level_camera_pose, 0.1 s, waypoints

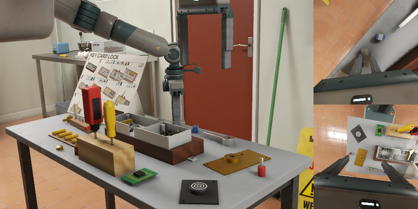R 115 122 924, 0 100 0, -67 0 74, 128. L 55 392 1300, 0 100 1, 6 1 -100, 26. Base. Camera 417, -1 24 97, 100 5 0
R529530481500600500433500574128 L514598575500600501506501400026 B500500500

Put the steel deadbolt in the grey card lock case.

L506580564500600500525500403018
